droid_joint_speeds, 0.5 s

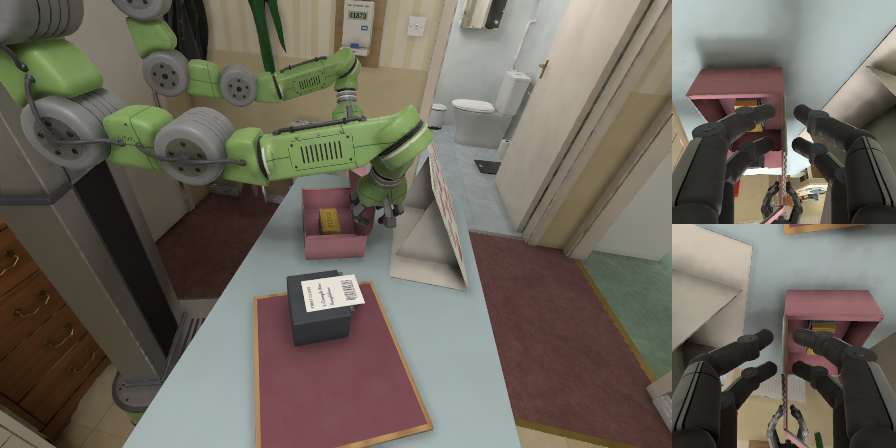R joints 8 7 65 31 75 -129 -138, 589 -152 170, 5 47 -88, -100 -2 -7, 17, tips 18 -17 145, 18 16 145, -18 16 145, -18 -15 145. L joints 9 5 63 39 77 -132 -133, 581 158 169, 7 -47 -88, 100 2 7, 16, tips 19 16 146, 18 -16 146, -18 -17 146, -18 16 146. Torso joints 754. Base. Camera 428 -687 553, 12 79 -61, 99 -10 6

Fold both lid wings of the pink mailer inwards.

[-0.01, -0.01, 0.00, 0.01, -0.01, 0.01, 0.00, 0.90, 0.000, 0.014, 0.000, 0.000, -0.004, -0.001, 0.000, -0.005, 0.000, 0.000, 0.005, 0.000, -0.01, 0.00, 0.00, 0.00, -0.01, 0.01, 0.00, 0.91, 0.000, -0.010, 0.000, 0.000, 0.011, 0.000, 0.000, 0.012, 0.001, 0.000, -0.011, 0.000, 0.000, 0.000, 0.000, 0.000]
